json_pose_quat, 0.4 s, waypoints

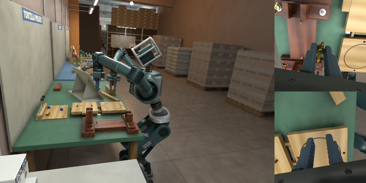R 309 -53 954, 0 0 -100, -95 -33 0, 23. L 386 293 1048, 0 -1 -100, 8 -100 1, 15. Base. Camera 208 1420 1387, -7 -96 -29, -100 5 8
{"right": {"position": [0.309, -0.053, 0.954], "rotation": [0.002, -0.814, 0.580, -0.001], "gripper": 0.023}, "left": {"position": [0.386, 0.293, 1.048], "rotation": [0.004, 0.999, 0.040, 0.001], "gripper": 0.015}, "base": [0.000, 0.000, 0.000]}

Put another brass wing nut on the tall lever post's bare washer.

{"right": {"position": [0.310, -0.054, 0.954], "rotation": [0.001, -0.814, 0.581, 0.003]}, "left": {"position": [0.417, 0.301, 0.978], "rotation": [0.006, 0.947, 0.320, 0.004], "gripper": 0.010}}
